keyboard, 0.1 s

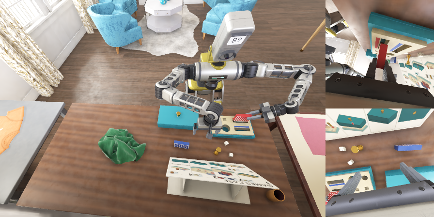R 193 740 348, 0 100 0, -100 0 2, 110. L 486 792 472, -85 52 7, -8 1 -100, 19. Base. Camera 1674, -5 82 57, 100 6 0

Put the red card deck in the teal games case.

L> f1 x5
